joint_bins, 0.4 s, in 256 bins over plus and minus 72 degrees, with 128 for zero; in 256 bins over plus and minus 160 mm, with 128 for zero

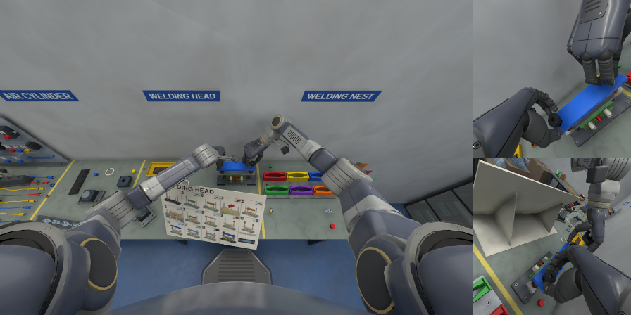R joints 18 58 -68 43 91 -80 -94, 533 -77 175, 0 0 -100, -33 94 0, 20, tips 15 29 124, 24 64 125, 6 64 125, -10 43 55, -22 42 50. L joints 36 43 -86 87 16 -63 49, 532 78 177, 0 -1 -100, -99 12 0, 30, tips 15 -24 124, 24 -69 125, 6 -69 125, -10 -40 66, -21 -39 60. Torso joints 770. Base. Head 0 54. Camera 107 1 821, 58 0 -81, 0 -100 0

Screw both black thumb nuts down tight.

138 124 123 143 125 140 150 13 128 128 128 128 128 128 128 128 128 128 128 128 128 128 128 107 124 142 121 110 99 170 21 128 123 128 128 132 128 128 132 128 128 128 128 128 128 128 128 128 128 128 128 128
